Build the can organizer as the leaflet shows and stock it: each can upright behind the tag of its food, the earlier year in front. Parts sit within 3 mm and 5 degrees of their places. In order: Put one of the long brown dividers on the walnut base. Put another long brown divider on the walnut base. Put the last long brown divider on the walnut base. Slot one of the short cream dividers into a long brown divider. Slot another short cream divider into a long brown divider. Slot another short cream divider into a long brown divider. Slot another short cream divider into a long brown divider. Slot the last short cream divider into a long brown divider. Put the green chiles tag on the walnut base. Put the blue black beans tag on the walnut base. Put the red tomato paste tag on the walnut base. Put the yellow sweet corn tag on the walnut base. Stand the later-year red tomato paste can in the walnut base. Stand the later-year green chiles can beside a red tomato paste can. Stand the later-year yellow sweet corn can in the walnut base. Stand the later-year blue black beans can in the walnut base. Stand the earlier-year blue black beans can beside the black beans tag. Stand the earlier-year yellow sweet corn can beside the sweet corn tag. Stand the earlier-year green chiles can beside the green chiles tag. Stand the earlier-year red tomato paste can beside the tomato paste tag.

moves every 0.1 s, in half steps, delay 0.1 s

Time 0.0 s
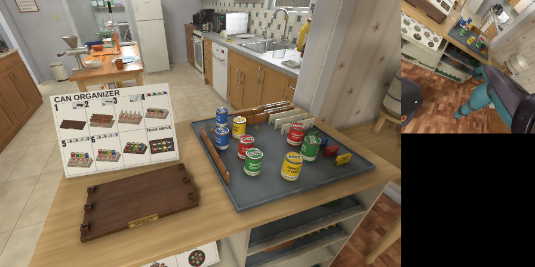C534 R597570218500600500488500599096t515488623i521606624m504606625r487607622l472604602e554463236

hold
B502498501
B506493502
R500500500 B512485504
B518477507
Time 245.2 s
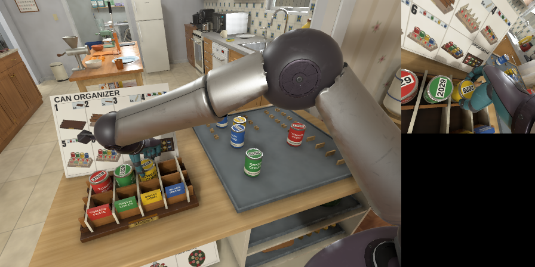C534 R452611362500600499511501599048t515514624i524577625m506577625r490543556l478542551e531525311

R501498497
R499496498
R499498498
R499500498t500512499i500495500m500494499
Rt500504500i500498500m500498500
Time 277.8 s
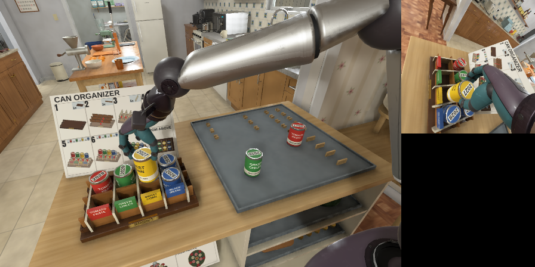C534 R457588346501600502404500529047t515515624i524577625m506577626r490542556l478542551e568511327

hold
hold
hold
hold
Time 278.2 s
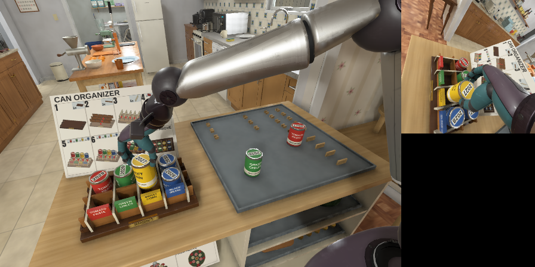C534 R457591345501600503404500529047t515515624i524577625m506577626r490542556l478542551e567511327

R504500499501500502500
R504504499
R504510499
R502516499
R501530497
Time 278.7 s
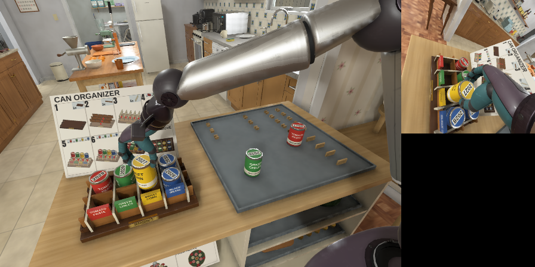C534 R457592346500600503404499529047t515515624i524577625m506577626r490542556l478542551e567511327

R504544499
R504554499
R504558499t502515498i499493499m500492498r500501500
R502558499
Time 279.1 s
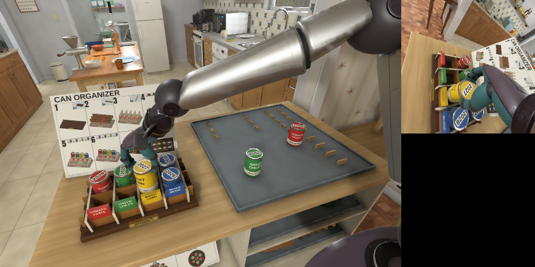C534 R457599346500600503404499529047t515515624i524577625m506577626r490542556l478542551e565513328

R503558497
R504550499
R503538497
R504522499
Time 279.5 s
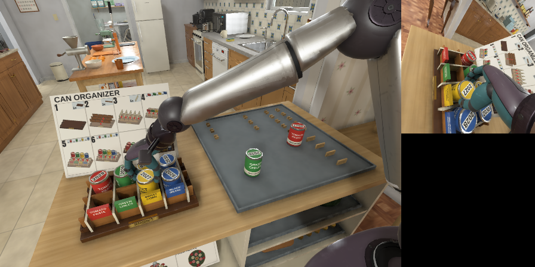C534 R457608346500600503404500529047t516515624i524577625m506577626r490543556l478542551e561514329

hold
R502502499
Rt500516498
hold
hold
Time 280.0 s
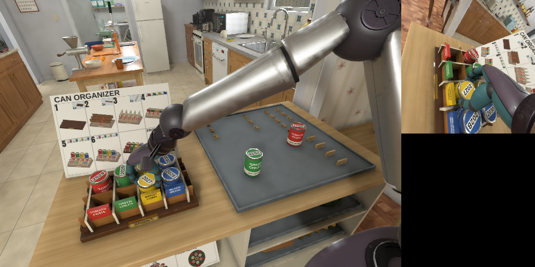C534 R457610346500600503404499529050t516513624i524578625m506578626r490543556l478542551e561515329

Rt500508499i499496500m500496499
Rt501500500i501500500m500499500
Rt500498500i500502500m500502500
R504500499t500496500i500504500m500504500
Rt500494500i500507500m500508500r500499502l500499501
Ri500506500r500498504l500498505
Rt499498500m500504500r500499503l500499504
Rr500499506l501498504
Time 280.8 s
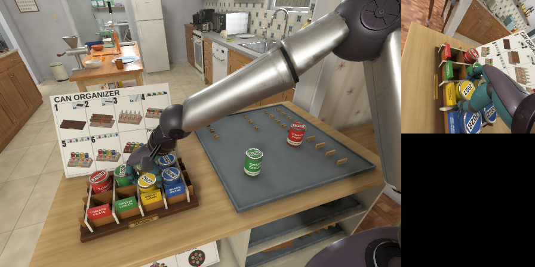C534 R457610346500600503404499529062t516508625i524584625m506585626r490541559l478540554e561515329

R502488499l501499504
R504470499t500501500r500499505l501499504
R518454504t500497500i500504500m500503500r500500502
R546442512500502500500r500500502
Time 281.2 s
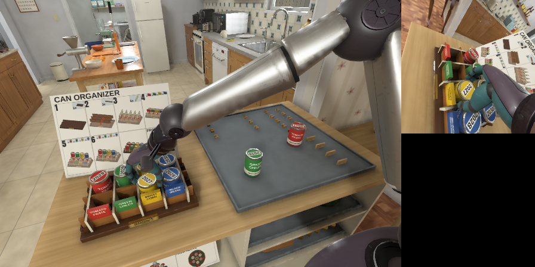C534 R457608346500600503404499528062t515508624i524585625m506586626r490540565l479539558e562514328

R580448524500506500500l500500501e579470490
R613460536500510500500
R637476543500514500500
R651488548498518501500
